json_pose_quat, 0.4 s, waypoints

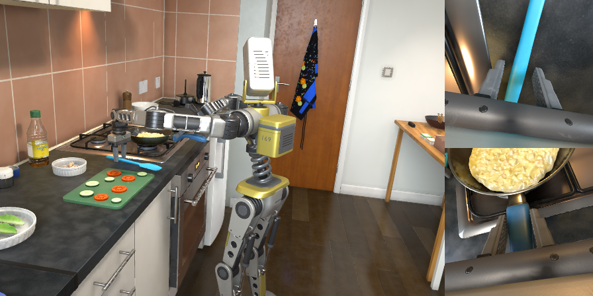R 424 116 97, 66 28 -70, 39 -92 0, 33. L 537 399 12, 0 0 -100, -20 98 0, 42. Base. Camera -875 1533 618, 56 -78 -29, -80 -60 6
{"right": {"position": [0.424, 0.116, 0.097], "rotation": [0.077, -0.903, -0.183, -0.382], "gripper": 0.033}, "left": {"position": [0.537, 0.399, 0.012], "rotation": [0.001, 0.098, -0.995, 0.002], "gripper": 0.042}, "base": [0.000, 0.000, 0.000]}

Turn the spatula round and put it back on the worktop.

{"right": {"rotation": [0.081, -0.899, -0.184, -0.388], "gripper": 0.000}, "left": {"position": [0.537, 0.400, 0.021], "rotation": [0.001, 0.103, -0.995, 0.003]}}
